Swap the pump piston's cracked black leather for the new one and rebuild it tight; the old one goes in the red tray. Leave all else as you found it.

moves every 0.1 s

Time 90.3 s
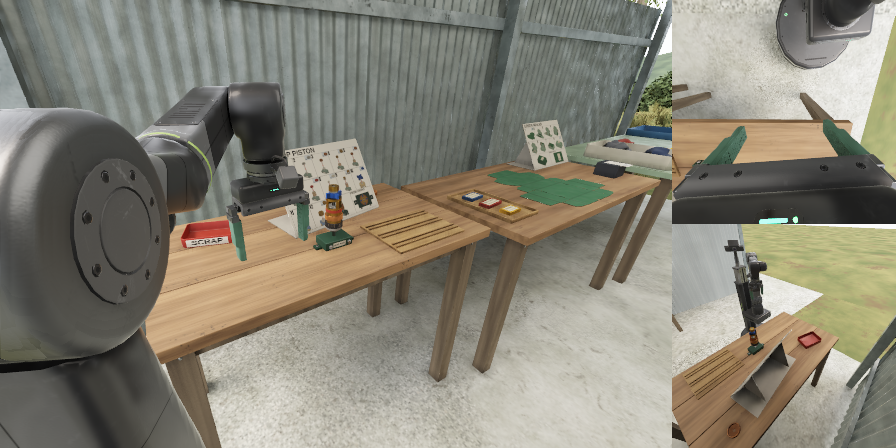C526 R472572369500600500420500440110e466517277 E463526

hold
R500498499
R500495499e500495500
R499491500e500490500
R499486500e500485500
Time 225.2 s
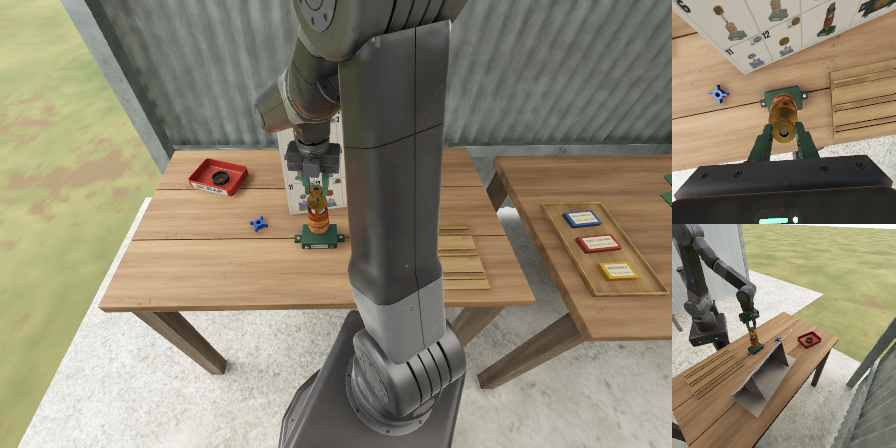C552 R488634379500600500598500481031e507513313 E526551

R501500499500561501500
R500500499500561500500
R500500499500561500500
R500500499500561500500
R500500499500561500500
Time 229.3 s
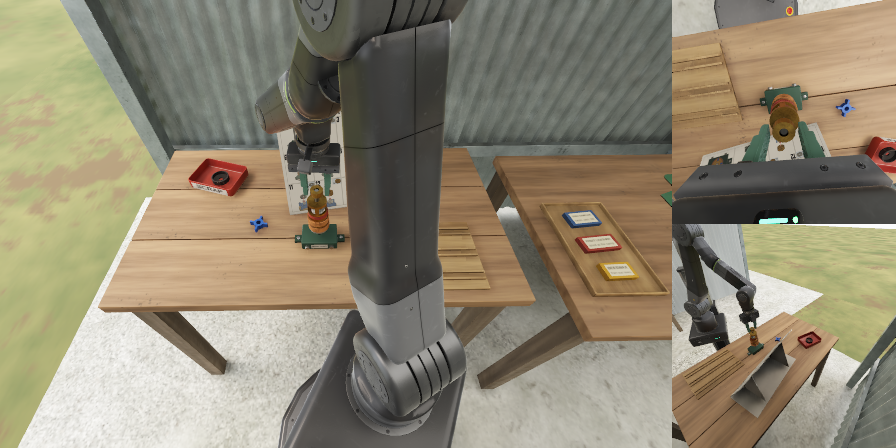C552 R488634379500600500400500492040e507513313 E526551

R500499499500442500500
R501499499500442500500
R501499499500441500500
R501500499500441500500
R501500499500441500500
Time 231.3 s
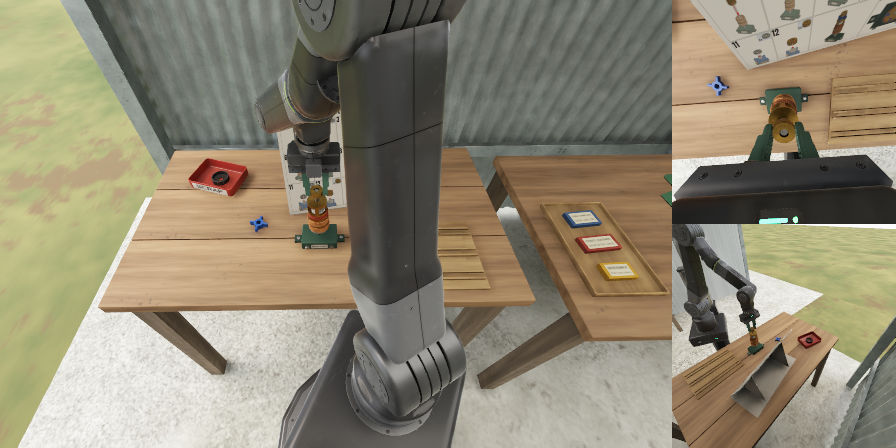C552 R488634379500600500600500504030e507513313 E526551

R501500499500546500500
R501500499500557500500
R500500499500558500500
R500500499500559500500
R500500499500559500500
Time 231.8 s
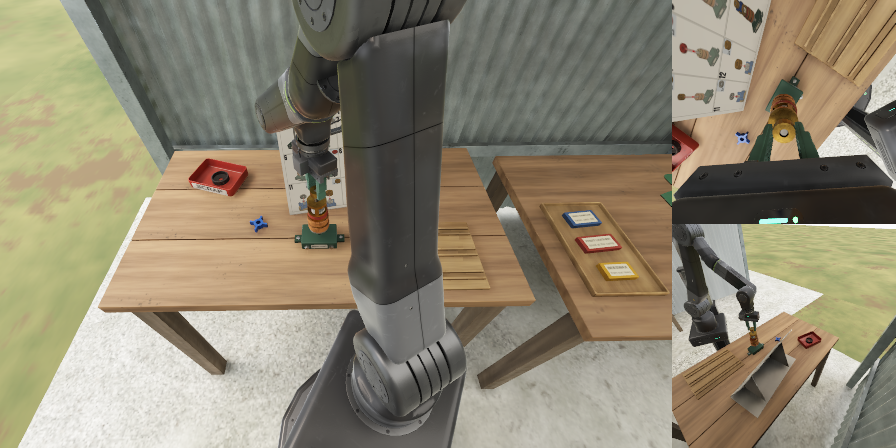C552 R488634379500600500550500414030e507513314 E526551

R500500499500559500500
R500500499500559500500
R500500499500559500500
R500500499500559500500
R500500500500559500500
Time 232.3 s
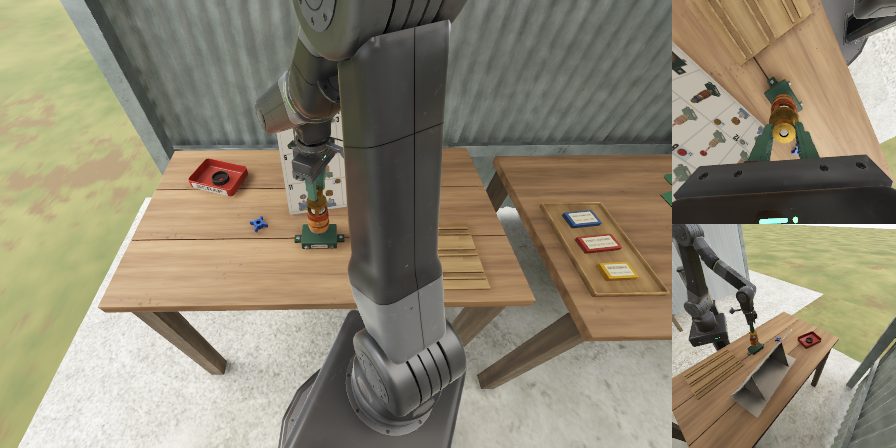C552 R488634379500600500447500415030e507513313 E526551

R500500500500559500500
R500500500500559500500
R500500500500559500500
R500500500500559500500
R500500500500559500500
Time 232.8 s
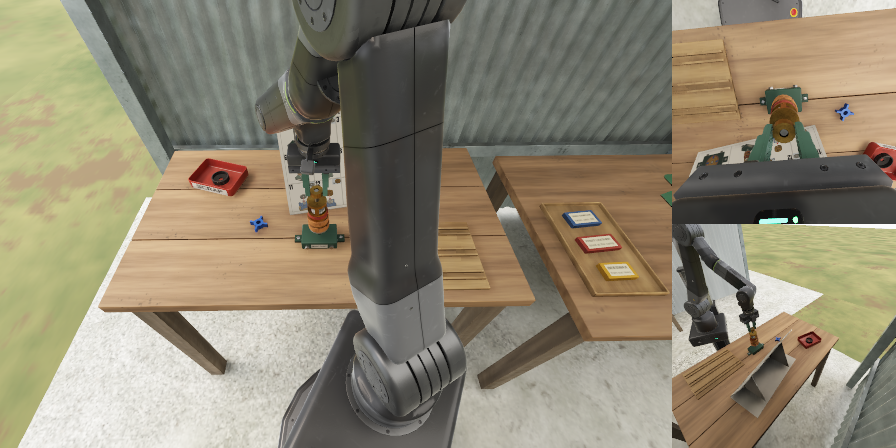C552 R488634379500600500400500508030e507513314 E526551

R501500500500559500500
R501500500500559500500
R501499500500559500500
R501499500500559500500
R501499500500559500500
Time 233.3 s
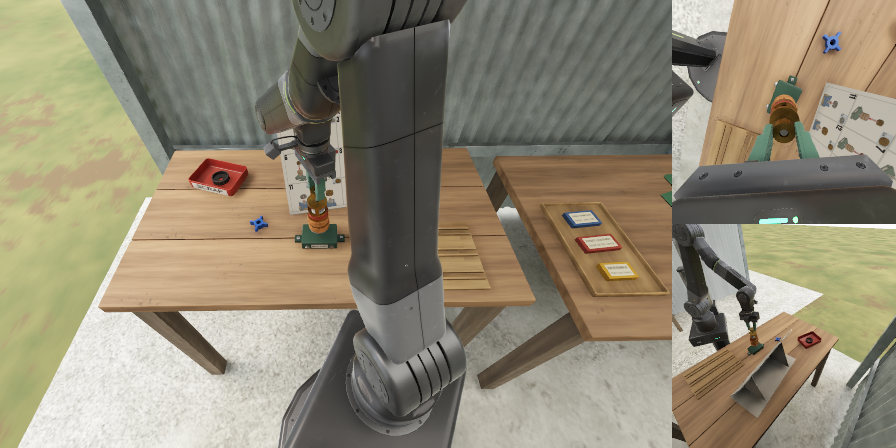C552 R488634379500600500461500592030e507513313 E526551

R501499500500558500500
R501499500500551500500
R501499499500543500500
R501499499500539500500
R501499500500539500500
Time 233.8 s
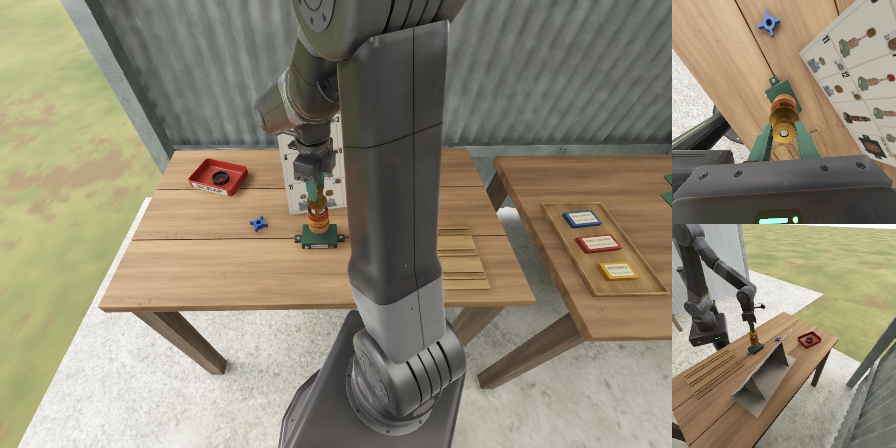C552 R488634379500600500542500591032e507513313 E526551

R501499499500540500500
R501499499501537500500
R501500499500523500500
R501500499500509500500
hold
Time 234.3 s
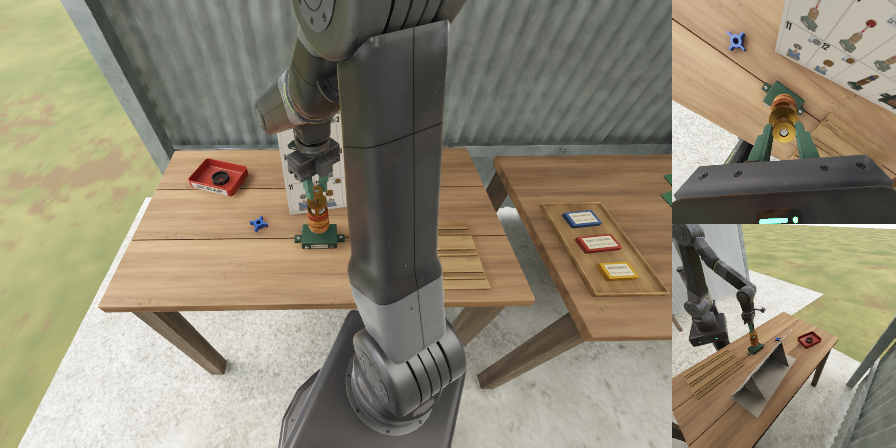C552 R488634379500600500575500567031e507513313 E526551

hold
R501500499500502500517
hold
hold
hold
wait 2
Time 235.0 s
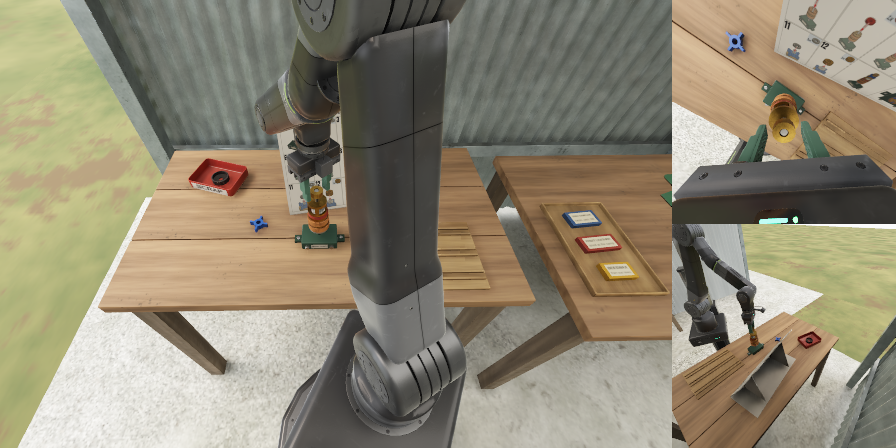C552 R488634379500600500576500565048e507513314 E526551

R501498500
R501492500
R501483499
R501468496500499500500
R501456493500497500540
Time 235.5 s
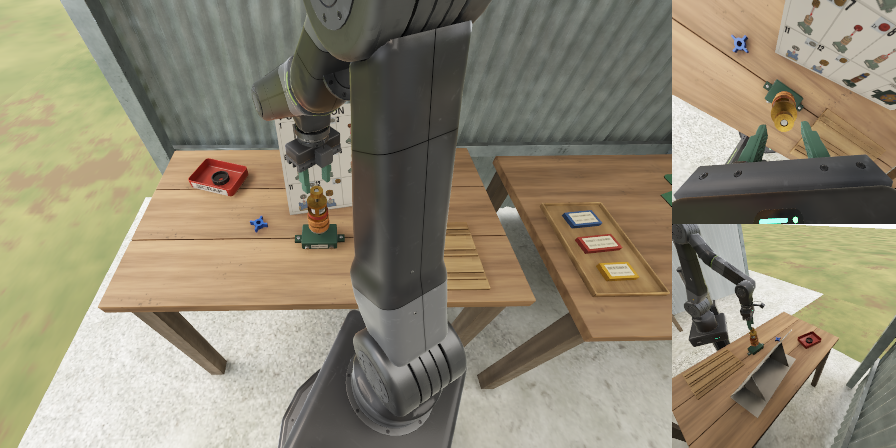C552 R488625378500600500575500566048e510511309 E526551

R501454484500492500500
R501460476500488500500
R501473477500489500500
R501485484500492500500
R501494493
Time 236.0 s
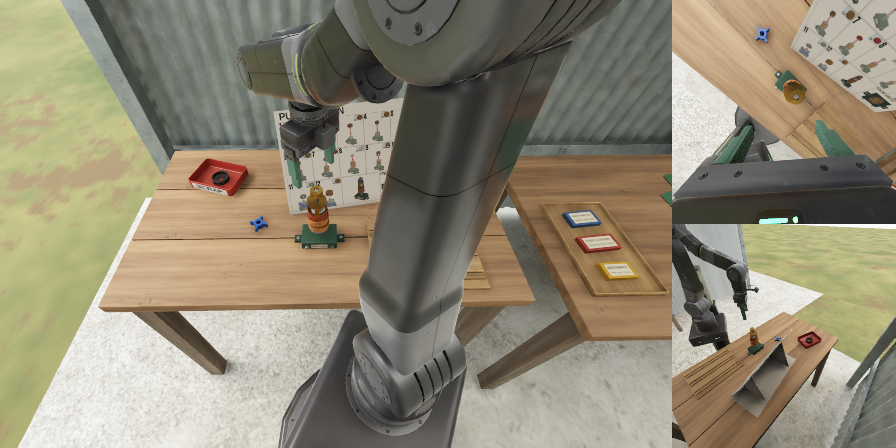C552 R488609369500600501563499578088e518507294 E526551

hold
R501500500
hold
R500500498
R496500495500498500500
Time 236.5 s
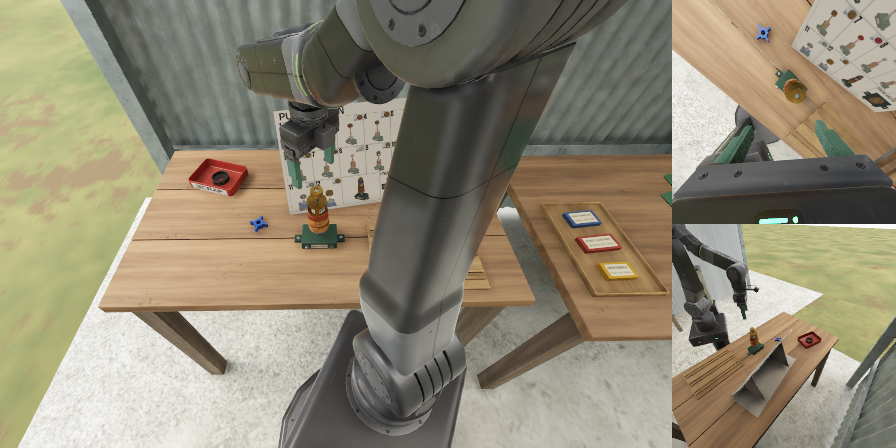C552 R488609369500600500563500578088e518507293 E526551

R490501491501495499500
R480502483502490497500
R471503475502486496500
R466505470502483495500
R463505468503482495500
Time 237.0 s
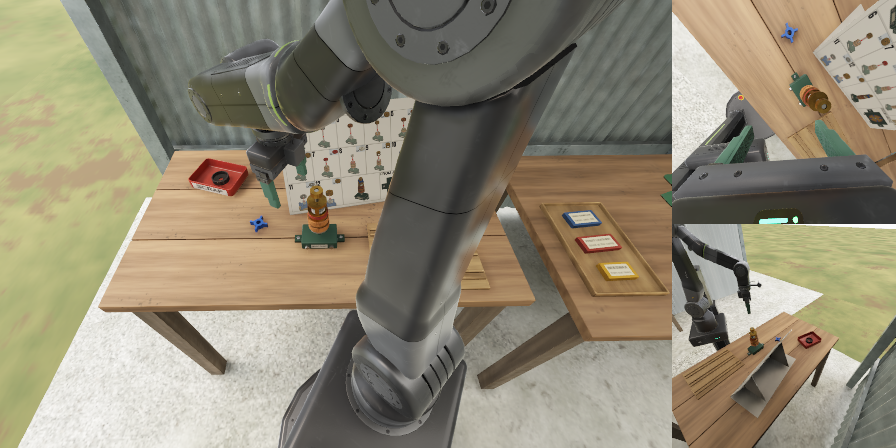C552 R474611358507600505543493590088e517507290 E526551

R462505467503482495500
R462505467503482495500
R462505468502481495500
R462505468502481495500
R461505468503482495500
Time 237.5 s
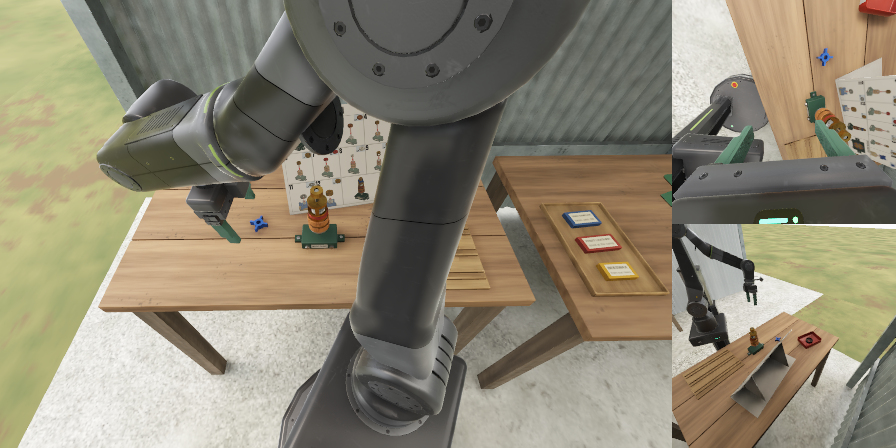C552 R454614340514598514509484598088e511508288 E526551

R461505467503482495500
R461505468502482495500
R461505468502482495500
R461505468502481495500
R462504469502481495500
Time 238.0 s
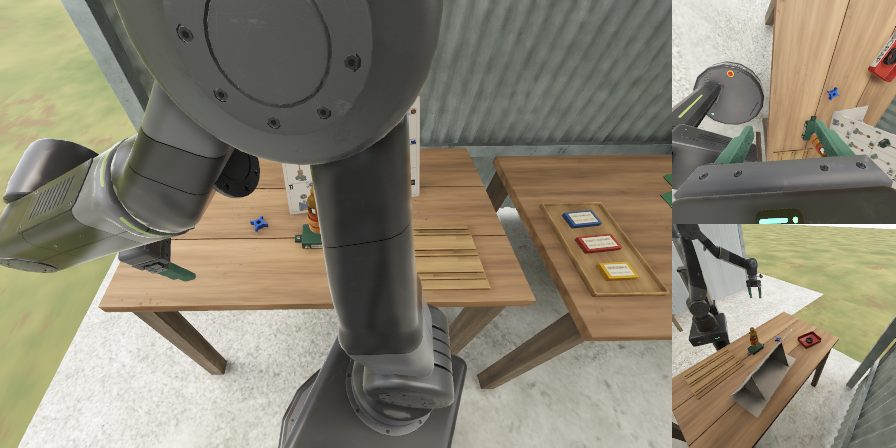C552 R433616323517595525473480594088e498510285 E526551

R462505469502482495500
R461506469503482495500
R461508470503482495500
R462511471502481495500
R462515473502481495500
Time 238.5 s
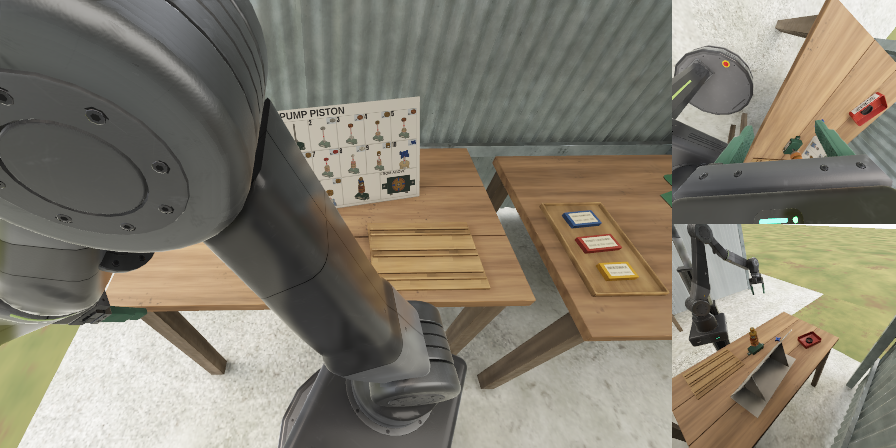C552 R412621306516592536441480578088e481516278 E526551

R462518475503482495500
R463523477503482495500
R464529479502482495500
R465535482502482496500
R466539486503482496500
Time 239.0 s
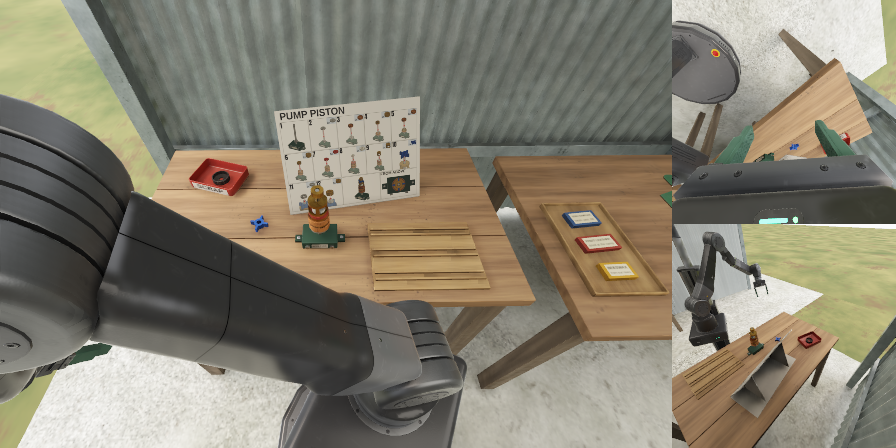C552 R392636295512588546417483553088e461529269 E526551

R470544489502484496500
R473547493502485496500
R477550498502487497500
R481552501501488498500
R484553505501490498500
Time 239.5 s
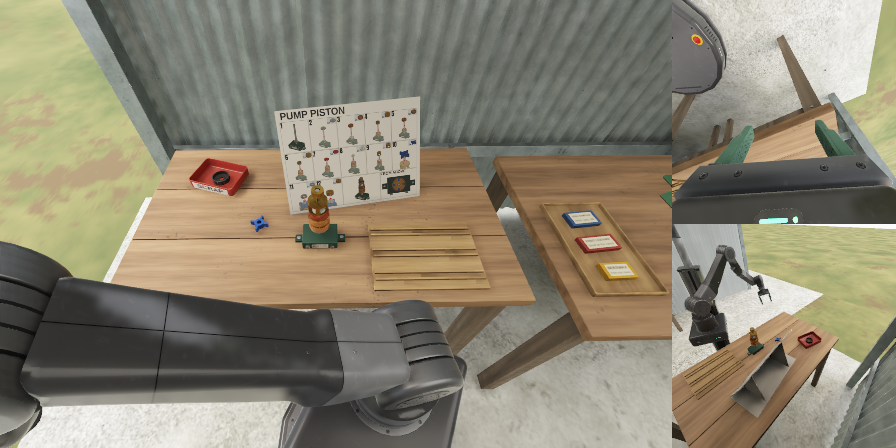C552 R378663292506586551406488531088e444548263 E526551

R486553507501491498500
R487554508501491498500
R488554508501492498500
R488554508501492499500
R488553508501492499500
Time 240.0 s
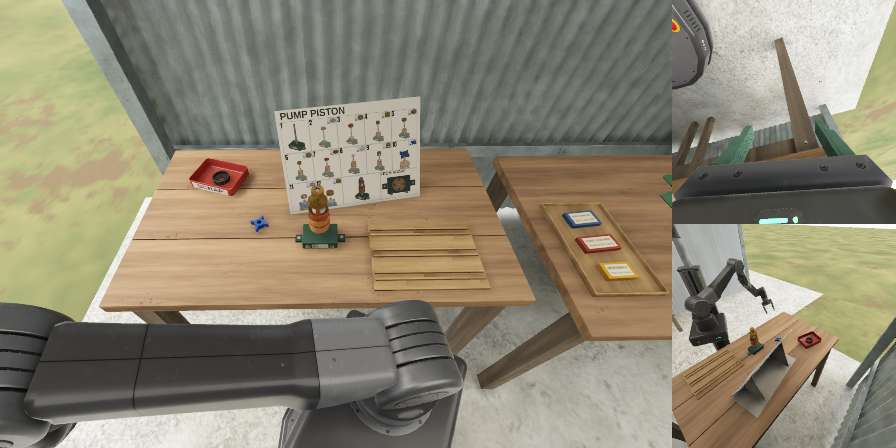C552 R371692296502584554402492515088e430570262 E526551

R489553508501492498500
R488554508501492498500
R488554508501491498500
R488553508501491499500
R488553508501492499500
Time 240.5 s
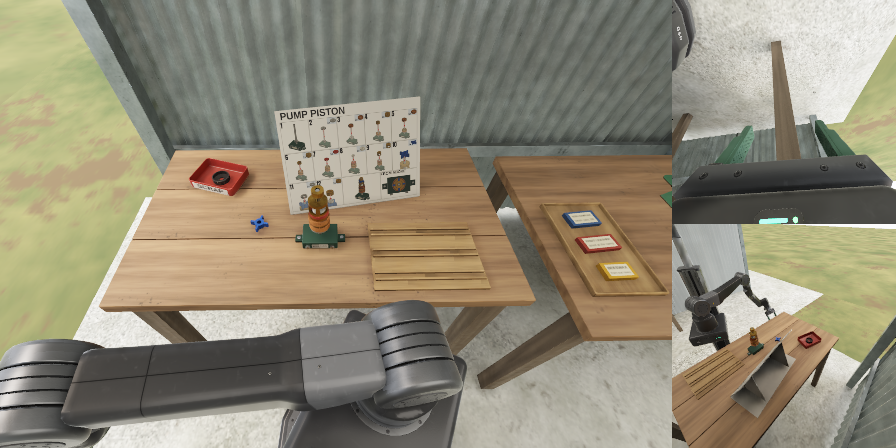C552 R364721300497583556400496500088e422597264 E526551

R488553508501492498500
R488550508501492498500
R490545506501493499500
R493533504501495500500
R495520503500496500500
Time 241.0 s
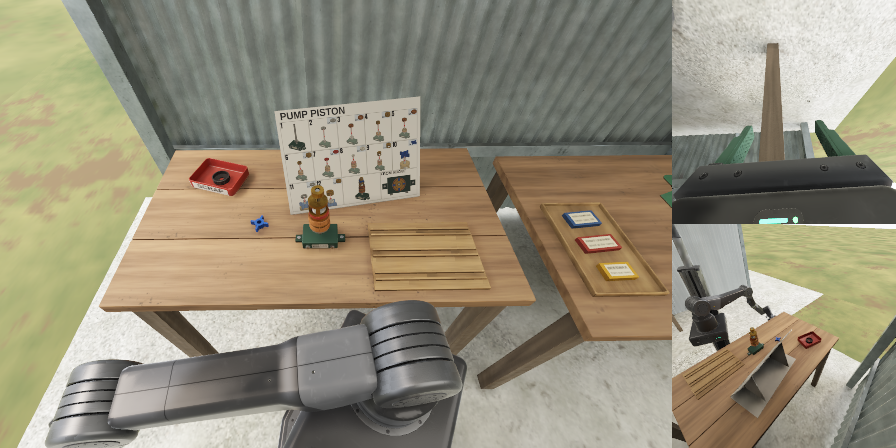C552 R359743302494582557401500489088e420624266 E526551

R497508502
R500502501
hold
hold
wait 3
R501498501
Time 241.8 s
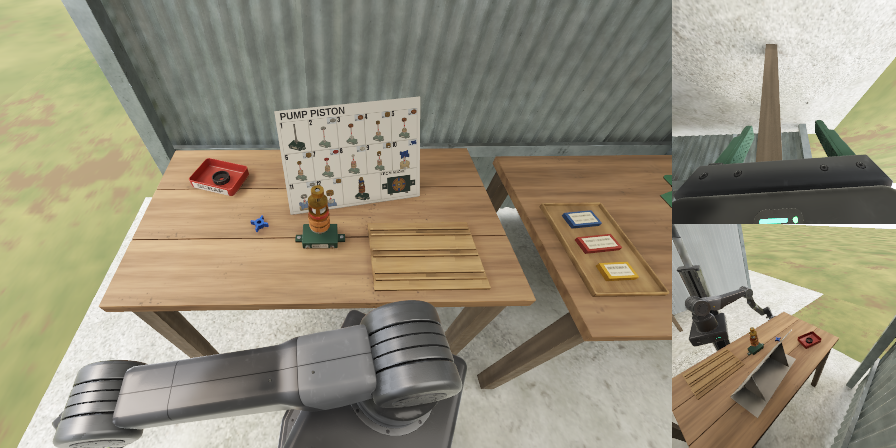C552 R358746303492582557401500487088e420627266 E526551

R501498502
hold
hold
hold
B499501499
B497503498
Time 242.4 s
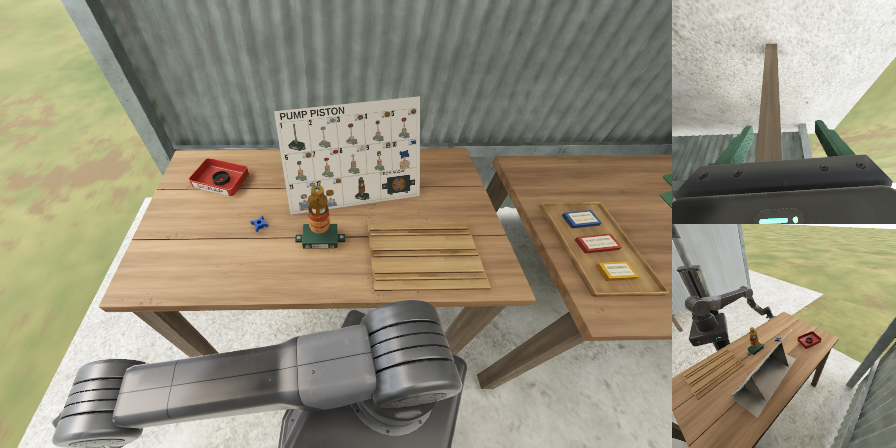C552 R358745303492582557401500487088e420627267 E526551

B493506496
B489509493
B486512490
B482516488
B479519486
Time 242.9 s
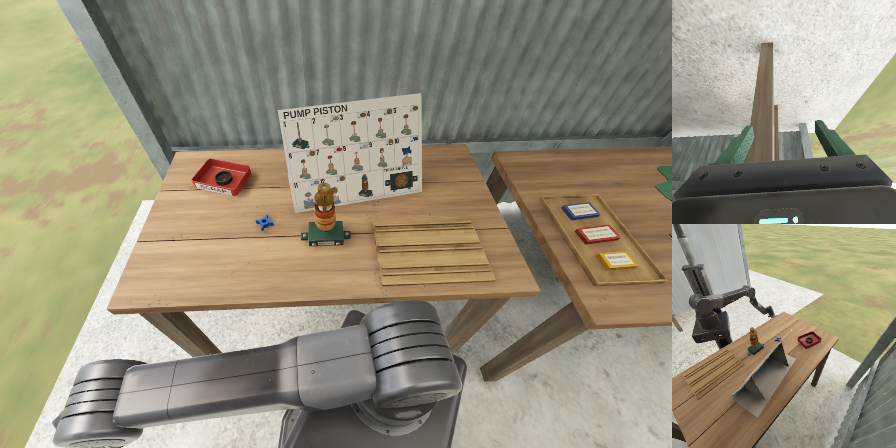C552 R358745303492582557401500487088e421627267 E526551

B475522484
B472524482
B469527479
B466530477
B464533475
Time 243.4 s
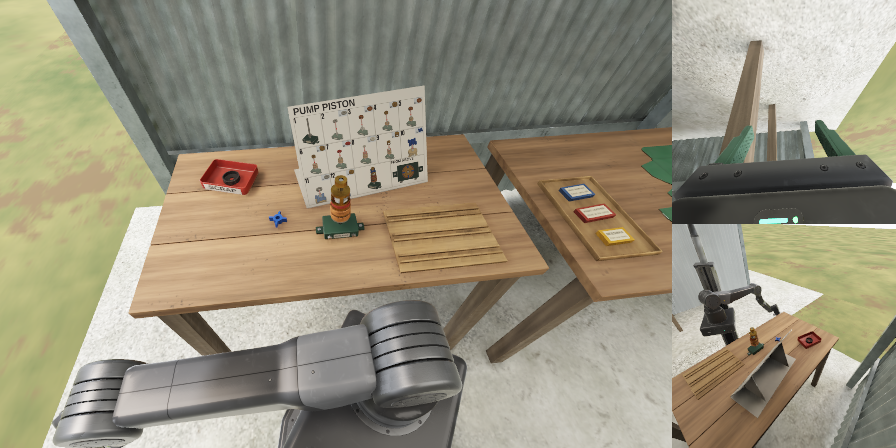C552 R358746303492582557401500487088e423627267 E526551

B461536474
B458538472
B456540470
B454542469
B452544467
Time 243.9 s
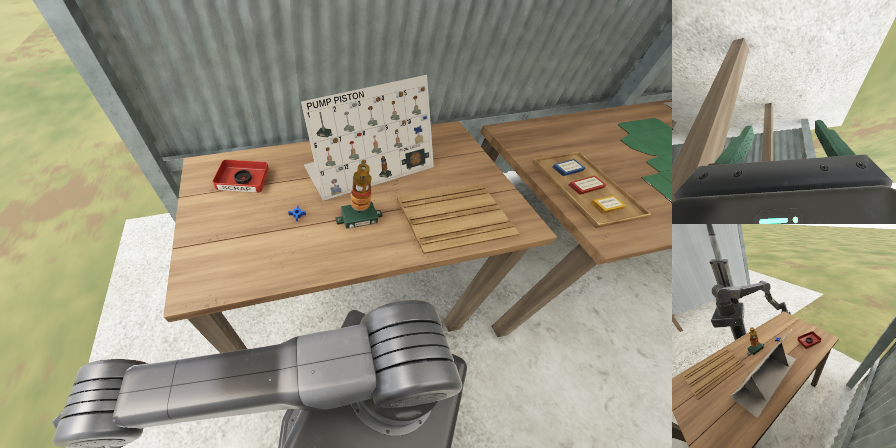C552 R358746303492582557401500487088e423627267 E526551

B450546466
B448547465
B447548464
B446549463
B445551463
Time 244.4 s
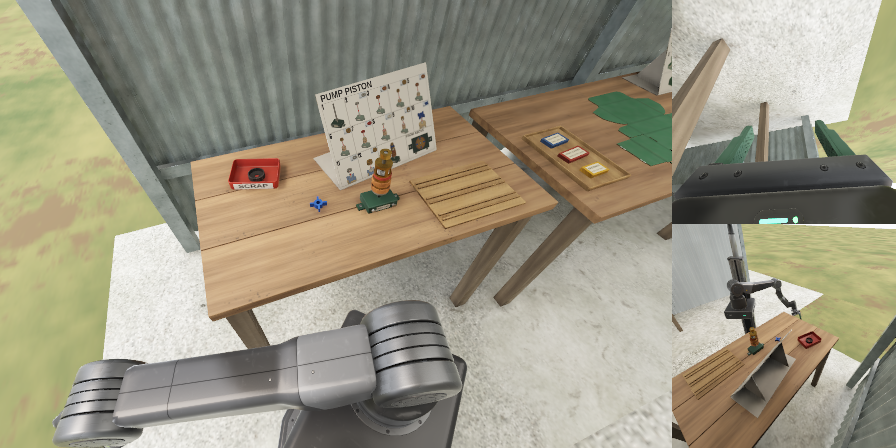C552 R358746303492582557401500487088e424627267 E526551

B444551462
B444552462
B444552462
B444552462
B444551462
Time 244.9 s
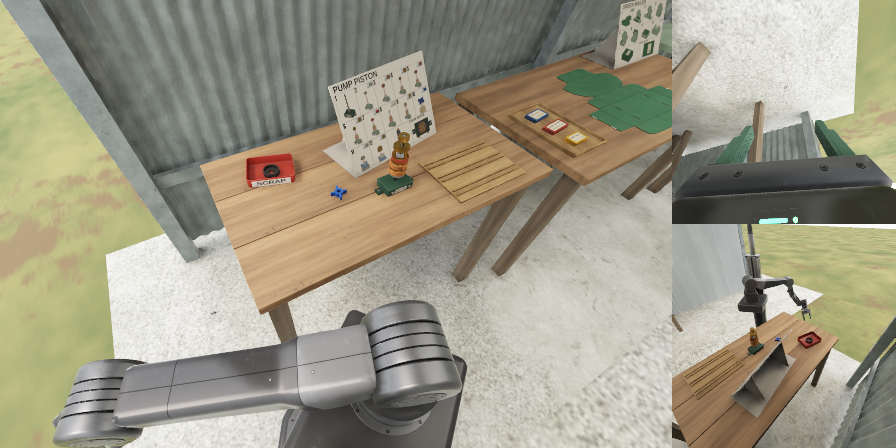C552 R358746303493582557401500487088e424627267 E526551

B444551462
R501499500 B445551462
B446550463
B447548464
B448547465
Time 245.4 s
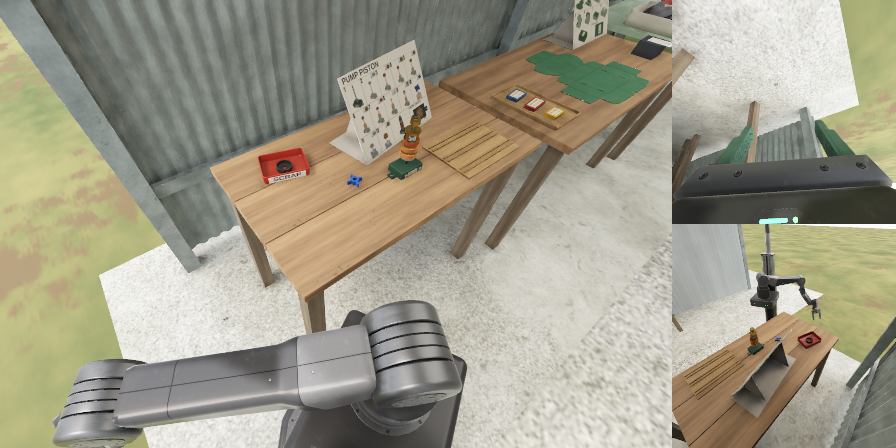C552 R358746303493582557401500487088e424627267 E526551

B450546466
B451544467
B453542469
B456540470
B458539472
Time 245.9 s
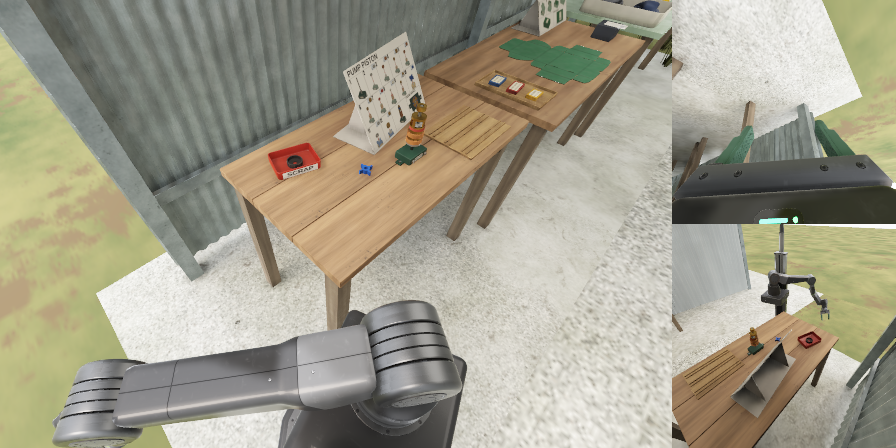C552 R358746303493582557401500487088e423627267 E526551

B460536473
B463533475
B466530477
B469528479
B472526481
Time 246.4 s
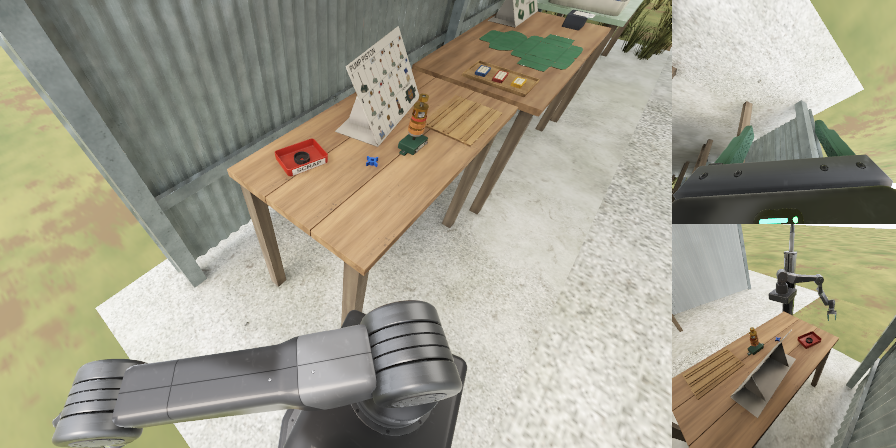C552 R358746303493582557401500487088e422627267 E526551

B475523483
B478519485
B482515488
B485513491
B489510493
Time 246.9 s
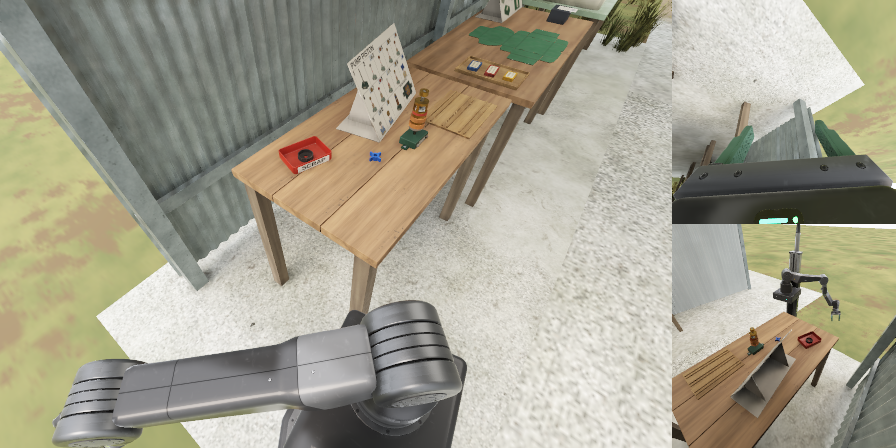C552 R358745303492582557401500487088e421627267 E526551

B492507495
B496503497
hold
hold
hold
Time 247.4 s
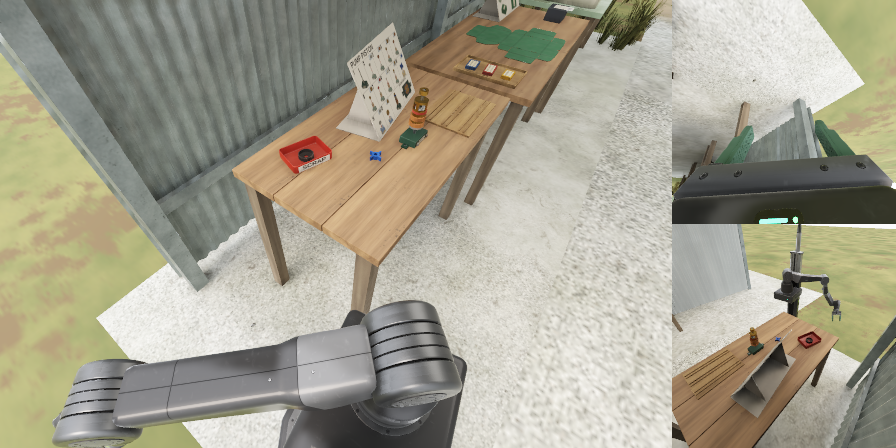C552 R358745303492582557401500487088e420627267 E526551

hold
R503499506499499500460
R507499514498498500460
R513500527497497499460
R517501537496495499500
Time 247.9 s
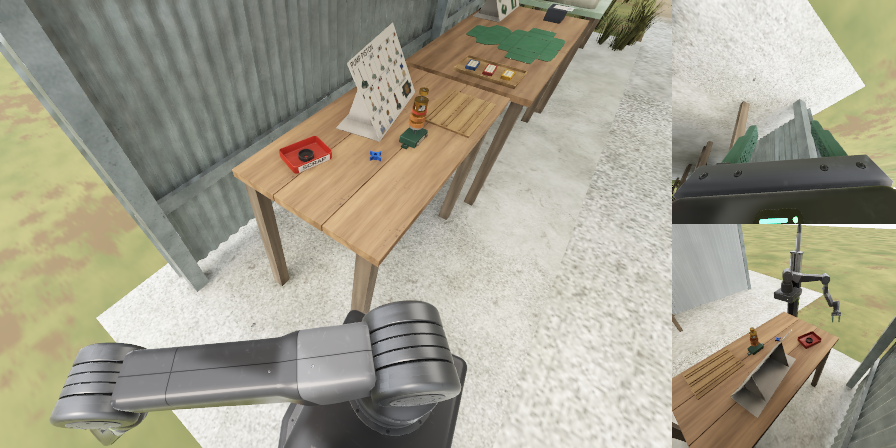C552 R361746311491584554401500484065e420623272 E526551

R521501545495494498472
R522500548495493498500
R523501549495493498500
R523501549494493499500
R523501549494493498500
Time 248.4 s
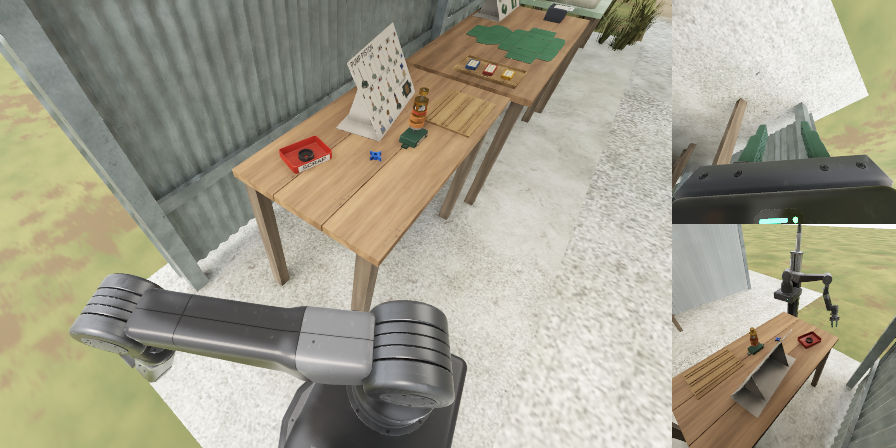C552 R372747334488588545404501472047e420615294 E526551

R523501550495493498500
R523501550495493498500
R523501550495493499500
R523501549495493499500
R524501549495493498500
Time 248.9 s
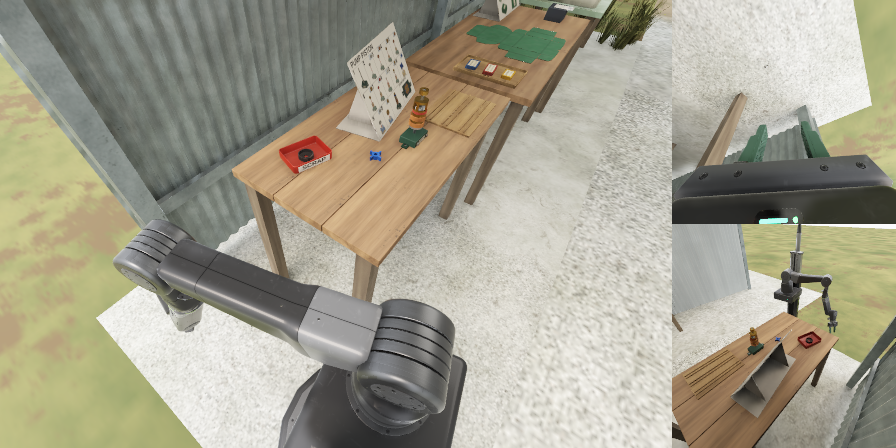C552 R384748363486593534409501458047e426612319 E526551

R523500549495493498500
R523500548495493498500
R522501545495493498500
R519501541495494498500
R514500530497495498500
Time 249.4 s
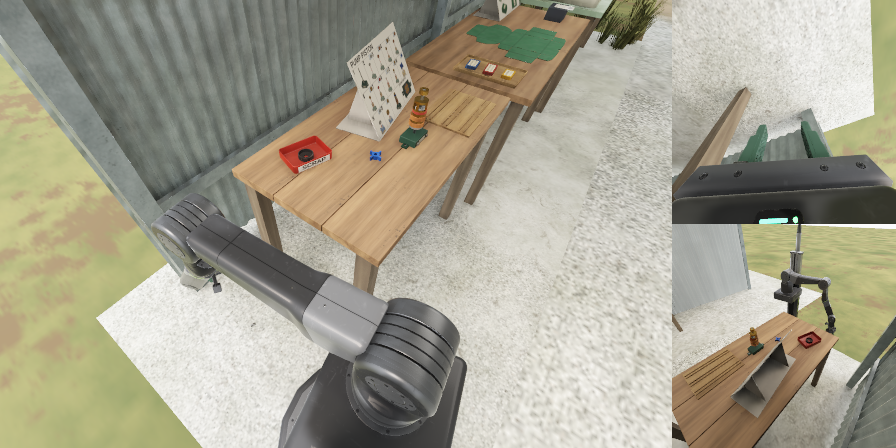C552 R395749387485596523414499448047e434613335 E526551

R510500518498497499500
R505500507
hold
hold
R501499500
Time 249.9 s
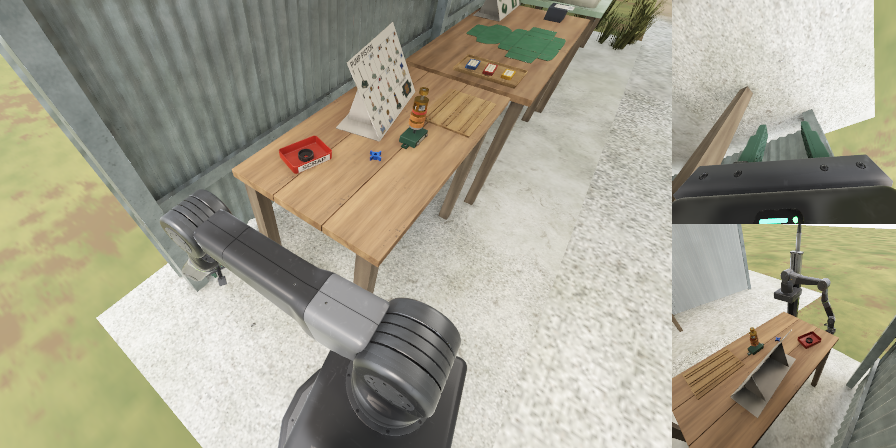C552 R396749390486597522415499447047e436614339 E526551

hold
R501501500
R500504499e499506500
R500507499e499509500
R501510500e500512500
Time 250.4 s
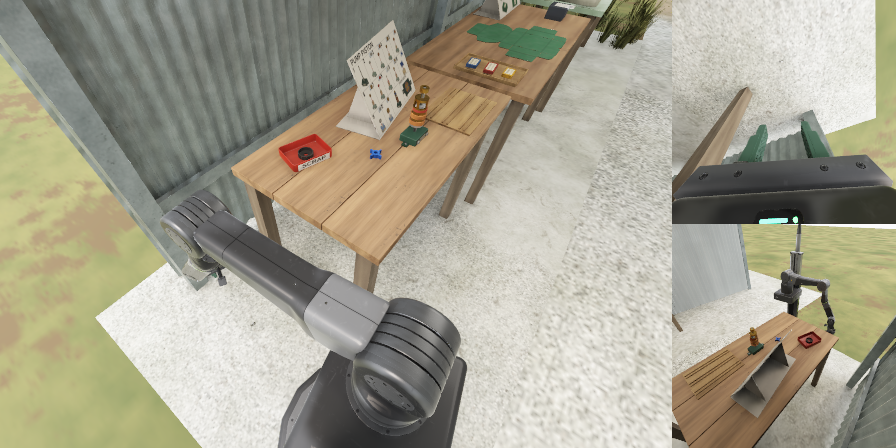C552 R396749390486597522415500447047e436614339 E526551

R501513500e500515500
R501517500e500519500
R500520499e500522500
R500523500e500525500
R501525500e499527499
